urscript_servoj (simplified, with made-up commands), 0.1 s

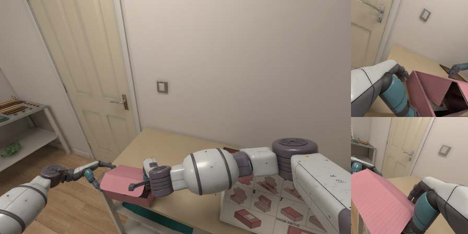R joints 81 32 -100 117 13 -71 102, 609 70 917, 18 22 -96, 98 6 20, 63, tips 20 15 153, 30 98 154, 6 98 154. L joints 41 44 -32 68 116 -63 -15, 687 291 850, -32 -79 -53, -94 35 5, 106, tips 21 5 153, 30 -122 155, 6 -121 155. Torso joints 541. Base. Camera 152 -12 1543, 85 -11 -52, -13 -99 0
right: servoj([1.4179, 0.5629, -1.7373, 2.0483, 0.2259, -1.2404, 1.7775])
right: rq_move(121)
right: set_thumb([0.020, 0.015, 0.153])
right: set_index([0.030, 0.098, 0.154])
right: set_middle([0.006, 0.098, 0.154])
left: servoj([0.7143, 0.7675, -0.5591, 1.1884, 2.0252, -1.0958, -0.2669])
left: rq_move(27)
left: set_thumb([0.021, 0.005, 0.153])
left: set_index([0.030, -0.122, 0.155])
left: set_middle([0.006, -0.121, 0.155])
set_torso([0.541])
set_base([0.000, 0.000, 0.0000])

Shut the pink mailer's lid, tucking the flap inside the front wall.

right: servoj([1.4162, 0.5602, -1.7378, 2.0419, 0.2330, -1.2365, 1.7767])
right: rq_move(127)
right: set_thumb([0.021, 0.017, 0.153])
right: set_index([0.029, 0.098, 0.154])
right: set_middle([0.006, 0.097, 0.154])
left: servoj([0.7152, 0.7144, -0.5244, 1.0893, 2.0952, -1.1645, -0.3435])
left: rq_move(0)
left: set_thumb([0.021, 0.014, 0.152])
left: set_index([0.030, -0.128, 0.155])
left: set_middle([0.006, -0.130, 0.155])
set_base([0.000, 0.000, -0.0001])
